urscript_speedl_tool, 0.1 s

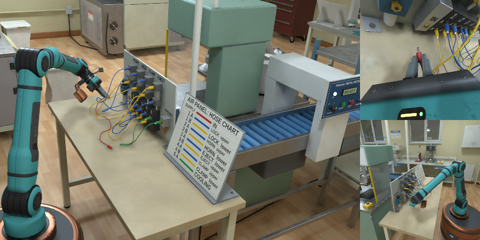R -372 888 2074, 71 66 -25, 38 -65 -66, 12. Camera 984, 2 44 90, 100 -5 0

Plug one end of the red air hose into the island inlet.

speedl(in_tool([0.030, 0.086, 0.177, -0.04, 0.00, -0.04]), a=5)
rq_move(255)
